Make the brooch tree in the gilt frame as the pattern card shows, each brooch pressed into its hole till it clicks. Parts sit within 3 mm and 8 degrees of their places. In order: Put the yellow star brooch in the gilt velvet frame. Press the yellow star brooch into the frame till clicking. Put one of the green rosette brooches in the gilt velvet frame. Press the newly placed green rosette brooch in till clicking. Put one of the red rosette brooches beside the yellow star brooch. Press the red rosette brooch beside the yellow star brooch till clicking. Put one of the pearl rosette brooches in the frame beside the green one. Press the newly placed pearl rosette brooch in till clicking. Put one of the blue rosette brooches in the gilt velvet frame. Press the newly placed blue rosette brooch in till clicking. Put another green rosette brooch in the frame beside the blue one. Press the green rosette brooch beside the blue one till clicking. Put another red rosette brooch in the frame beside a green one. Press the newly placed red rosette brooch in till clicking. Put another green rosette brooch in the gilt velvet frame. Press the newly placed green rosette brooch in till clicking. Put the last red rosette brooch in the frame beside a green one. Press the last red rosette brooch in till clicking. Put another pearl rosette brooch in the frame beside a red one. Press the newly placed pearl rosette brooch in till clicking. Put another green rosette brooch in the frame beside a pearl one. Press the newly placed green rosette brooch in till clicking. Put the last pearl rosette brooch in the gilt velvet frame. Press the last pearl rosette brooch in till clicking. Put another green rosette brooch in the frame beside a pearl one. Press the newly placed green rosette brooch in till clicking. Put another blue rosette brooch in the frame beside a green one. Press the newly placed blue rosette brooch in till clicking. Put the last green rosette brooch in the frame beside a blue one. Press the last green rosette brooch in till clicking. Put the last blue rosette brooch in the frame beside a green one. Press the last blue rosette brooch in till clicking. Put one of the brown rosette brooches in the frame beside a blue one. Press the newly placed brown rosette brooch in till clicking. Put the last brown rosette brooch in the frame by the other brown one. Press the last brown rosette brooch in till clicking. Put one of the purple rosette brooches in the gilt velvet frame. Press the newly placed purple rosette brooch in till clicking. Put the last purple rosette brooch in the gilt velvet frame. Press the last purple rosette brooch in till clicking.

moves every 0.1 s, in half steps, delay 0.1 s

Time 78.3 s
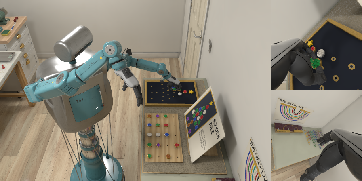C541 R489692466500600500561500420096t515488623i521606624m504606625e416687482 L566835637500600500400500504014t517474607i517434608m507456563e472769647

hold
hold
hold
L499514497
L497526497
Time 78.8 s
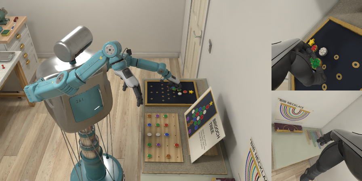C541 R489692466500600500561500420096t515488623i521606624m504606625e416687483 L566835638500600500400500504014t517474607i517434608m507456563e473769647

L499528497
L500524500
L500516500
L500512500
